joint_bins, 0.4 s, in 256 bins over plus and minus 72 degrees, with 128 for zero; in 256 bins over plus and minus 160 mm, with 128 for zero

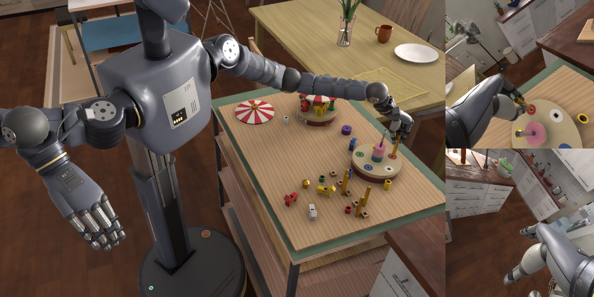R joints 67 124 -35 132 112 -71 20, 304 -408 1329, 0 0 -100, 100 0 0, 96, tips 15 -12 123, 21 106 124, 4 106 125, -13 107 122, -28 104 102. L joints 27 49 -8 70 30 -64 46, 592 587 997, 13 -11 -99, -65 -76 0, 0, tips 15 -35 124, 17 -55 126, 7 -44 66, -10 -41 59, -21 -41 53. Torso joints 845. Base. Camera 796 -569 1903, -51 54 -67, 76 65 -5

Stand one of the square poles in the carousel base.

128 128 128 128 128 128 128 255 128 128 128 128 128 128 128 128 128 128 128 128 128 128 128 129 127 128 126 127 127 129 0 128 128 128 128 128 128 128 128 128 128 128 128 128 128 128 128 128 128 128
